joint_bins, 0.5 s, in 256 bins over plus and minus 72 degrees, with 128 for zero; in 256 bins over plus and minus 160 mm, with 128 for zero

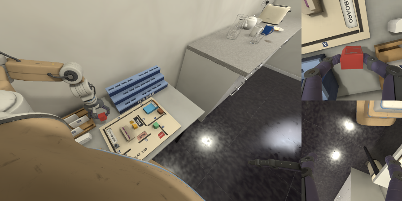R joints 127 49 -118 137 -74 16 84, 281 -301 280, 0 0 -100, 0 100 0, 126, tips 0 -74 146, 0 74 147. L joints 73 84 -100 122 -68 -16 90, 221 450 108, 0 0 -100, -81 58 0, 33, tips 0 25 145, 0 -24 146. Torso joints 561. Base. Head 29 52. Camera 82 37 664, 54 30 -79, 48 -88 0

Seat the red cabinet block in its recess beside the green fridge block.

128 128 128 128 128 128 128 255 128 128 128 128 128 128 136 95 121 137 120 121 99 38 128 128 128 128 128 128 128 128 128 128 128 128
